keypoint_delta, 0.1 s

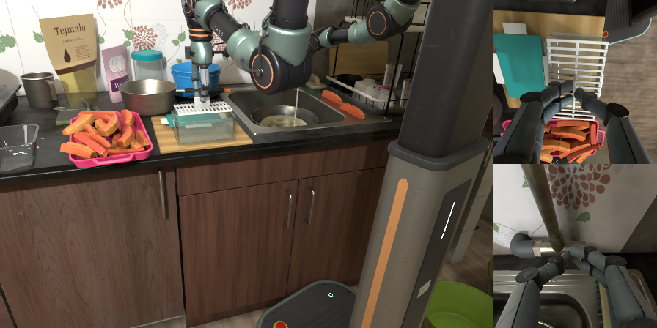R 209 301 1577, -31 50 81, 94 1 35, 0, tips 0 -12 144, 12 1 143, -12 9 145. L -111 286 953, 0 100 0, 32 0 -95, 0, tips 0 7 145, 12 -9 146, -12 -9 146. Base. Camera 1238, 1 46 89, 100 -3 0

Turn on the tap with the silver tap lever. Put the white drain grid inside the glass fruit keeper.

R502500502459495487537495517t500480501i500527504m500521502 L500500500502500496499500504t500486492i500512494m500512494 B500500500
